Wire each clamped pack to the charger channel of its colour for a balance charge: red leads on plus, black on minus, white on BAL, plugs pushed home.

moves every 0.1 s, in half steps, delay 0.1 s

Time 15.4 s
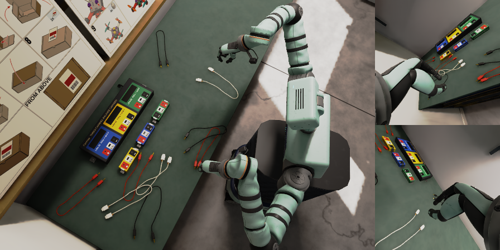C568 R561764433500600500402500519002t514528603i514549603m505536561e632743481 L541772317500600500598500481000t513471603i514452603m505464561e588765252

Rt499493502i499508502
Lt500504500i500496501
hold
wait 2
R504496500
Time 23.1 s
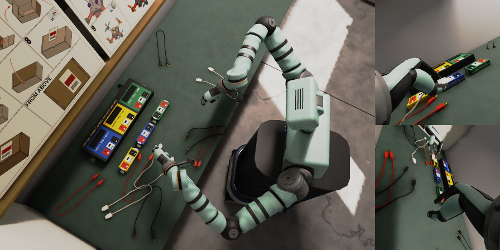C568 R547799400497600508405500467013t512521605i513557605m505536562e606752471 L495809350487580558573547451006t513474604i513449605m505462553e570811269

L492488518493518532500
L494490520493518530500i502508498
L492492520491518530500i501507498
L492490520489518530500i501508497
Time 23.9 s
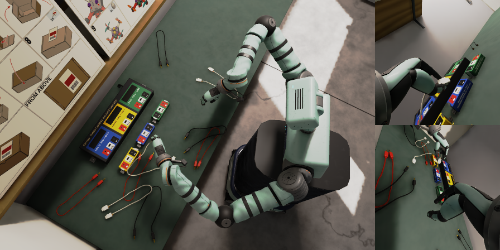C568 R547799400497600508405500467013t512521605i513557605m505536562e606752471 L489807358467578553529562427005t513474604i513449605m505462553e565815281

L492496520485518528500t500491498i501510497
L492498520485516528500t500490497i501511496
L492496520485516528500t500491497i501509497
L492498520483518528500t500493498i501507498
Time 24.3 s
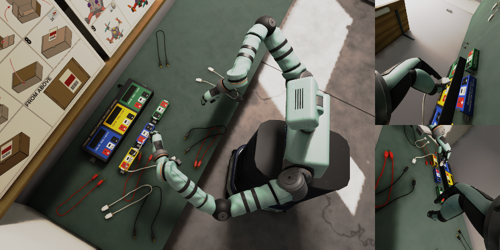C568 R547799400497600508405500467013t512521605i513557605m505536562e606752471 L486807362457576549505557418005t513474604i513449605m505462553e562814288

L492498520481518528500
L492500518481516528500
L492502518481516528500
L492500516479516526500
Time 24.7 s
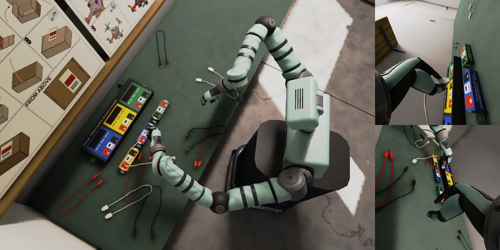C568 R547799400497600508405500467013t512521605i513557605m505536562e606752471 L483807366448572545483543411006t513474604i513449605m505462553e559811295

L494502516479516526500
L494504516479516526500
L494506516477514525500
L496510514477514523500
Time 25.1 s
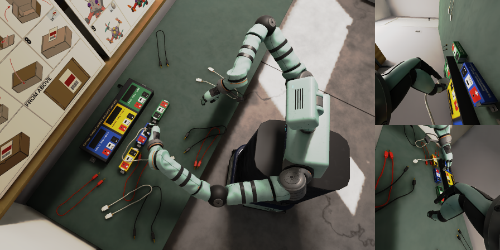C568 R547799400497600508405500467013t512521605i513557605m505536562e606752471 L480809370439568541465523409006t513474604i513449605m505462553e557807300

L496512512477514523500
L498514510479512522500
L500516506484510516500
L500524504490504510500
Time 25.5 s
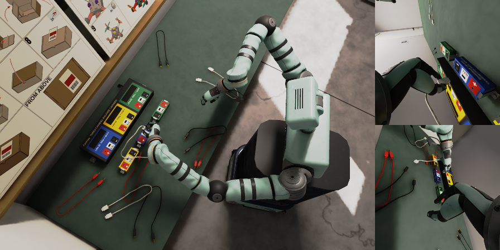C568 R547799400497600508405500467013t512521605i513557605m505536562e606752471 L478813372433564537454503411006t513474604i513449605m505462553e557806304

L500528502496502504500
L502520500
hold
R502496500
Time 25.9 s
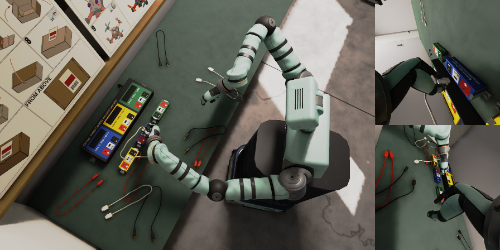C568 R547799400497600508405500467013t512521605i513557605m505536562e606752471 L478818372432564536453500412006t513474604i513449605m505462553e557808305

L504496500
hold
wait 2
L504506494508500500500t500494498i501507498
L504514492514500498500i501506498m500500501
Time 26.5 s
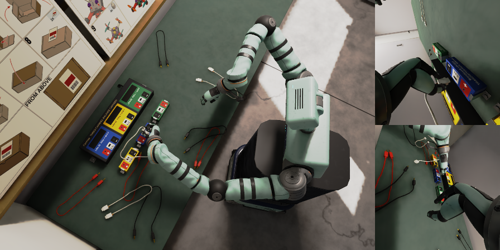C568 R547799400497600508405500467013t512521605i513557605m505536562e606752471 L478818372432563537453501412006t513474604i513449605m505462553e557809304

L502514494510500498500t500495499
L502510496i501505499
L504508498502498500500m500500502
L504504500504498498500
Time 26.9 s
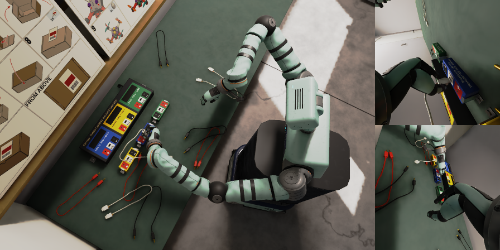C568 R547799400497600508405500467013t512521605i513557605m505536562e606752471 L478822371433562541453507412006t513474604i513448605m505463554e558813303

L504504500504496496500
L502504500506494496500t501496499
L502502500t502495499
Lt503494499i501507498
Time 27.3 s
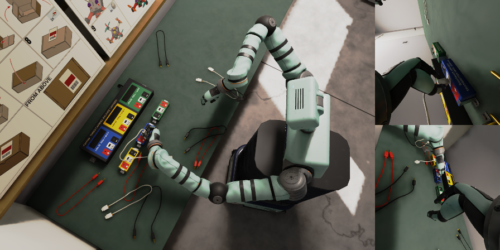C568 R548799400497600508405500467013t512521605i513557605m505536562e606752471 L478823371433562541457512411006t512474604i513448606m505463555e559814303

Lt503493498i501508497m500500499
Lt503492498i501509497m500500498
Lt503490497i501510497
L502502500
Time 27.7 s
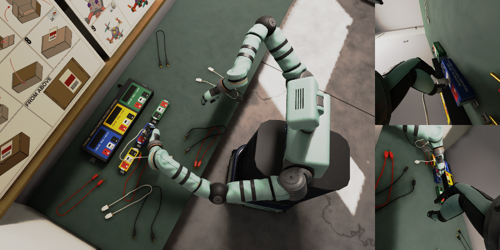C568 R547799400497600508405500467013t512521605i513557605m505536562e606752471 L478823371433562541457512411005t512473604i513449605m505463554e559814303

L500502502502498500500
L500504502504496498500i502511496
L500508500504496496500
L500512498504496496500
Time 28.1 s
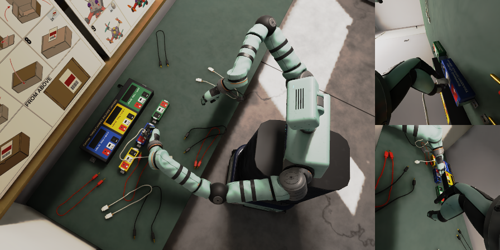C568 R548799400497600508405500467013t512521605i513557605m505536562e606752471 L478823372432561541458514410005t511473604i513448605m505463553e559815302

L500514498504494496500
L500514500504494496500t505491498m500499499
L500514498506496496500
L500516498506496496500
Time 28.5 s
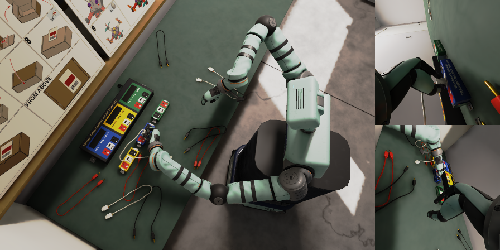C568 R548799400497600508405500467013t512521605i513557605m505536562e606752471 L478824371432561541462518409005t511472604i513448605m505462553e560817302

L498516498504494496500
L498514498t507492498i502511497
hold
hold
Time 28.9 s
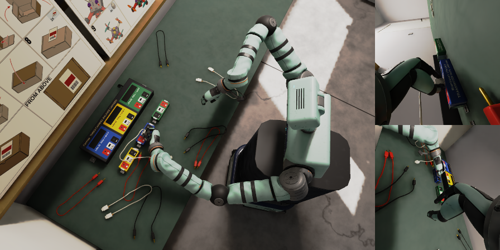C568 R548799401497600508405500467013t512521605i513557605m505536562e606752471 L478826371432561541465522409004t509471603i513447605m505462553e561819301

L500504498t506495499i501509498
L502498498t502498500i500503499
L502498498500500502500t500501500i500500499
L504498498t500502500i500499500
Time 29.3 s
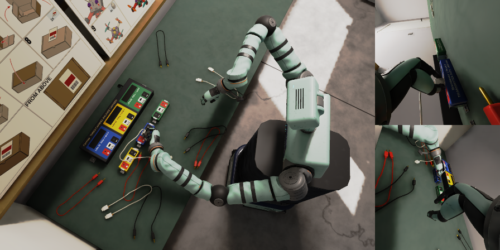C568 R547799401497600508405500467013t512521605i513557605m505536562e606752471 L478826371432561541465522409006t509472604i512445605m505462553e561820301

L510492496t500502500i500499500
L516484490t500502500
L522474487
L526466487
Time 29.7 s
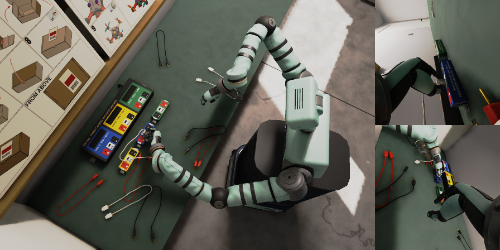C568 R547799400497600508405500467013t512521605i513557605m505536562e606752471 L481823369432561541465522409008t509474604i512444606m505462553e562820297

L528460485t502502501m500500503
L526458485m500501505
L518472490t503502501m500501507
L508488498m500501504
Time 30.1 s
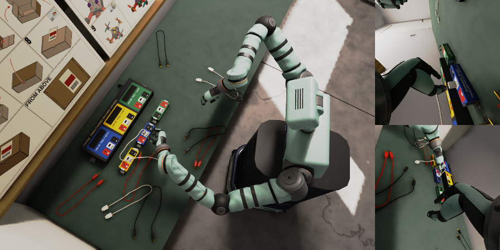C568 R547799400497600508405500467013t512521605i513557605m505536562e606752471 L486816366432561541465522409010t511476604i513444606m505463557e563819292

Lm500500502
Lm500500502
L506496500498500500500
L526490501496504498500m500500502
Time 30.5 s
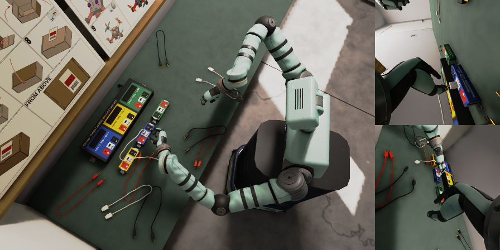C568 R547799400497600508405500467013t512521605i513557605m505536562e606752471 L486815367432561540465521409010t512476605i513444606m505463560e562819291

L548482503494508498500m500500502
L568478506490512498500
L582474506488516498500
L588472506486518498500
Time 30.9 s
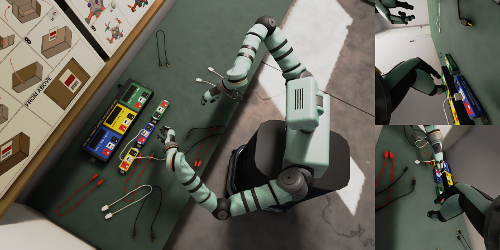C568 R547799400497600508405500467013t512521605i513557605m505536562e606752471 L500811368436565542458515411010t512476605i513444606m505463562e564817285

L590470506486518496500
L592470506486518496500
L592472506486518496500
L590470508486518496500
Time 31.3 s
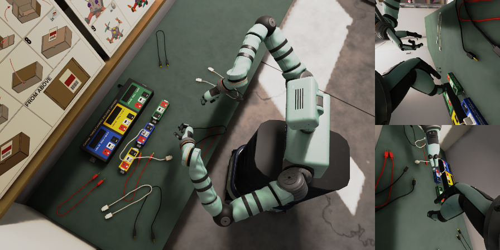C568 R547799400497600508405500467013t512521605i513557605m505536562e606752471 L520806369443570542447507416010t512476605i513444606m505463562e564811279

L588472508488518496500
L576474506490516496500
L564478506490514496500
L550482505492510496500
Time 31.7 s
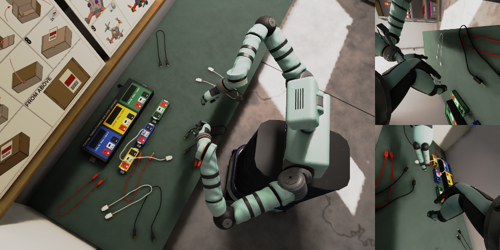C568 R547799400497600508405500467013t512521605i513557605m505536562e606752471 L537801370449575542438501422010t512476605i513444606m505463562e563804277

L538486503494508498500
L522492501
hold
hold
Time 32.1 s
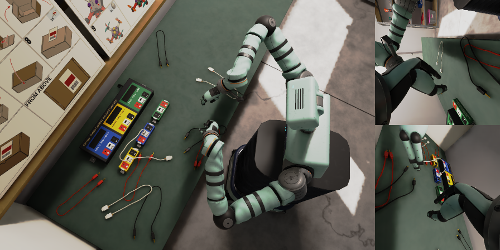C568 R547799400497600508405500467013t512521605i513557605m505536562e606752471 L542799371451577542435500424010t512476605i513444606m505463562e563802277

hold
B504501499
B514504498
B527509495
R490504498500500498500 B538513493
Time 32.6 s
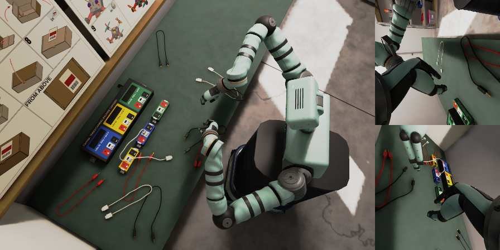C568 R545798401496600508405499468013t512521605i513557605m505536562e600752470 L539798371451577542434499424010t512476605i513444606m505463562e556802278

B545515492
B546515492
B542513493
B533510494
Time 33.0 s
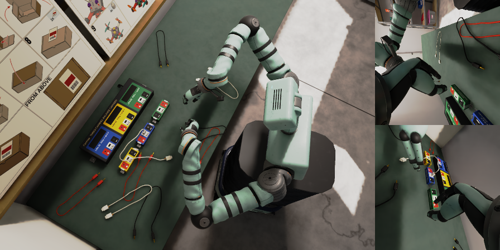C568 R522800401498600508405501470013t512521605i513557605m505536562e582752470 L516800372453577543433501426010t512476605i513444606m505463562e533802278

R514492502 B521507496
hold
hold
hold
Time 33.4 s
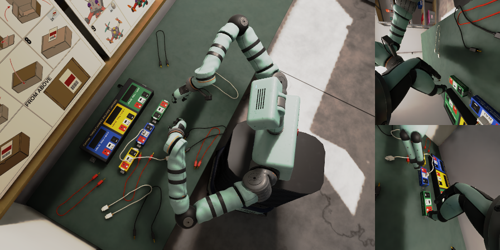C568 R516800401498600508404500471013t512521605i513557605m505536562e578751470 L509800372453577544432500427010t512476605i513444606m505463562e527801278

hold
hold
hold
hold
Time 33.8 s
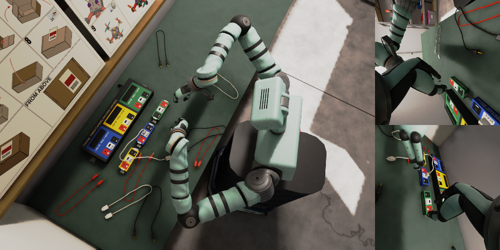C568 R516800402498600508404500471013t512521605i513557605m505536562e578752470 L510800372453577544432500427010t512476605i513444606m505463562e527802278

hold
hold
hold
hold
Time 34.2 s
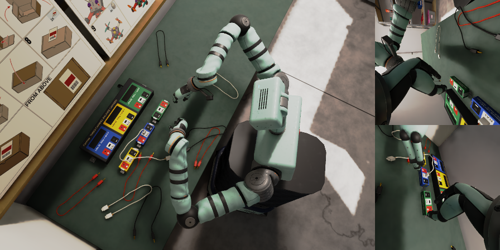C568 R517799402497600508404500471013t512521605i513557605m505536562e578752470 L510799372453577544432500427010t512476605i513444606m505463562e527802278

L496498504502494498500
L488496510504484494500
L476496515506472488500e498490502
L459496523512460482500e498482500
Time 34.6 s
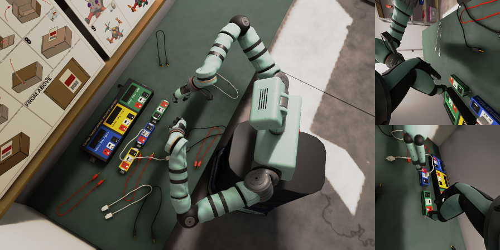C568 R516799402497600508404500471013t512521605i513557605m505536562e578752470 L507799374452578541439504421010t512476605i513444606m505463562e527800278

L445494529520452480500e496482504
L433490530529446479500e496480502
L423484530537442479500e498476500
L419476528546444481500e498474500
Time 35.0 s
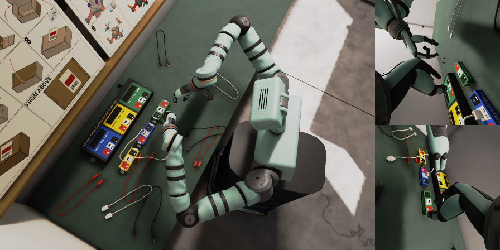C568 R517800402497600508404500471013t512521605i513557605m505536562e578752470 L496799379451579536469523408010t512476605i513444606m505463562e526797278

L421468524554452485500e500472498
L428462518558466487500e500470498
L444458513560484489500e502468496
L466466507556502489500e502468496
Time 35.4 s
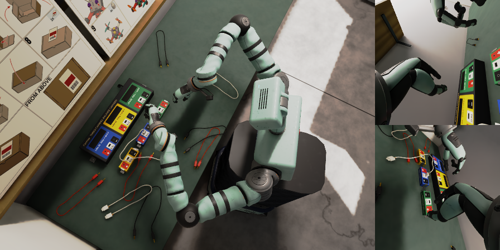C568 R517799402497600508404500471013t512521605i513557605m505536562e578752470 L478792385447571547506558419010t512476605i513444606m505463562e526789278

L494480502544522487500
L518502492526536481500e504470496
L533524479511544472500e504468498
L547552463489550462500e506468496
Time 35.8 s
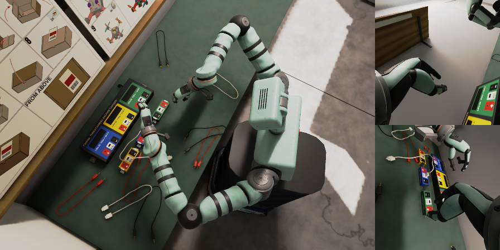C568 R516799402497600508404500471013t512521605i513557605m505536562e578752470 L476789386468557576506581442010t512476605i513444606m505463562e528780276

L549570443471548451500e508470494
L548580423457540445500e506474496
L540578409447528441500e508472496
L534572401441518441500e506474500
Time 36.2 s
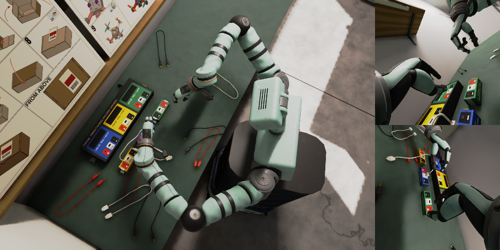C568 R516800402497600508404500471013t512521605i513557605m505536562e578752470 L488806371517576563512562422010t512476605i513444606m505463562e530774273

L528558403441508447500e506482498
L522544411445500455500e504486500
L516532424453496463500e502490502
L513520444465496471500
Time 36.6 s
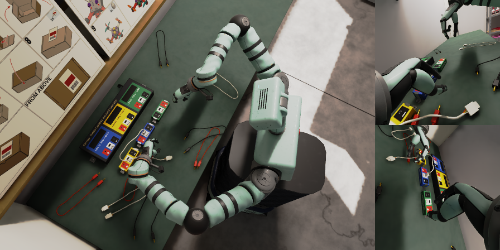C568 R516799402497600508404500471013t512521605i513557605m505536562e578752470 L494819351548582531524522406010t512476605i513444606m505463562e532771271

L509510464476496481500
L504500486
L504498498
hold
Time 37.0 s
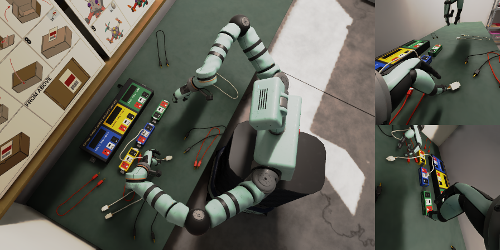C568 R516799402497600508404500471013t512521605i513557605m505536562e578752470 L496822342560578518529500404010t512476605i513444606m505463562e533769271

hold
L504498502i500501500
L516508504500500498500t500505500i500496500
L526518507500498498500
L530524507500496498500
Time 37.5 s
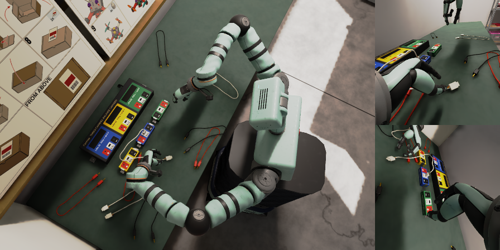C568 R516799402497600508404500471013t512521605i513557605m505536562e578752470 L498824343560578518529500404013t512479605i513442606m505463562e533769270

L530526507
L524522507
L516518506
L510516504
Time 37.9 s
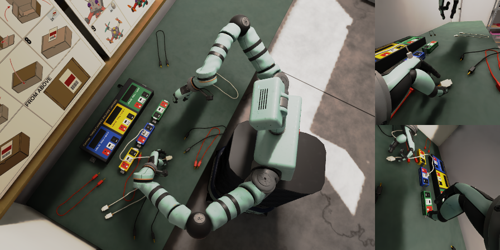C568 R517799402497600508404500471013t512521605i513557605m505536562e578752470 L503830344561577519530500405017t512481605i513440606m505463562e534771268

L508512502
hold
hold
hold
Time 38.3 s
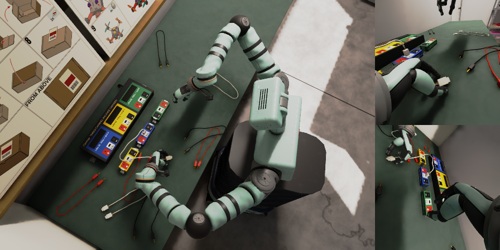C568 R517799402497600508404500471013t512521605i513557605m505536562e578752470 L504832344561577519530500405017t513481605i513440606m505463562e534772268

Lt500494500i500506500
hold
Lt500494500i500506500
Lt499495500i500507500
Lt499495500i500507500
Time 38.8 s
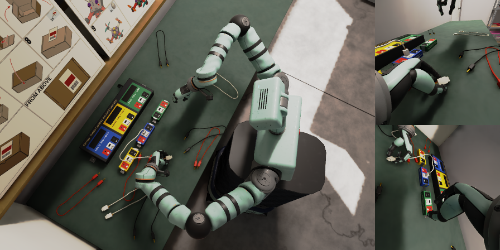C568 R517799402497600508404500471013t512521605i513557605m505536562e578752470 L504832344561577519530500405009t513476605i513445606m505463562e534772268

Lt500497499i501505499
Lt501490497i502511496m500500498
Lt502484494i503517493m500500497
Lt502482494i503518493
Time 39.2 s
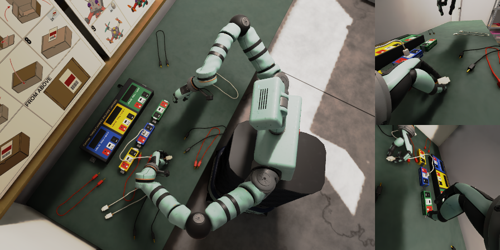C568 R516799402497600508404500471013t512521605i513557605m505536562e578752470 L504832344561577519530500405006t514474605i513448606m505463561e534772268

L502498500t500484495i502515495m500500497
Lt499490497i501510497
Lt500492498i501509498m500500497
Lt501490497i502510497
L502488500t501487496i502513495m500500497
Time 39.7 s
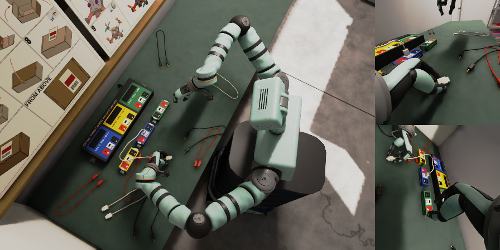C568 R517799402497600508404500471013t512521605i513557605m505536562e578752470 L504832344561577519530500405006t513474604i513448606m506463557e534772268

L502470502t501485495i502515494
L500446502500500502500t500491498i501510497m500500498
L500428502498502506500t500492498i501509498m500500498
L494418504496506512500m500499498
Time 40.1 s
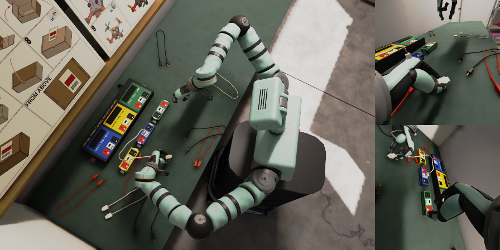C568 R516799402497600508404500471013t512521605i513557605m505536562e578752470 L503824344560578519530500405006t513474605i513448606m506463554e536767267

L486416506493512522500t500491497i502510497
L478426507493516528500t500492498
L472442509493516530500
L468456509493516532500i501509497
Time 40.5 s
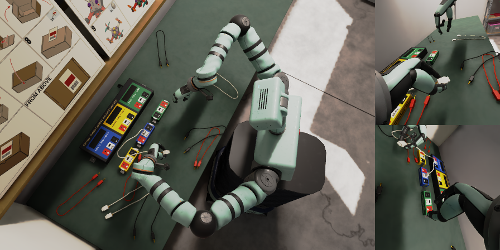C568 R517799402497600508404500471013t512521605i513557605m505536562e578752470 L499808345546588510521500402007t513474605i513448606m506462553e536760271

L466464509495516532500
L464470509495516532500
L460476509497516532500t500490497i501510497
L458482509499516532500t501488496i502511496
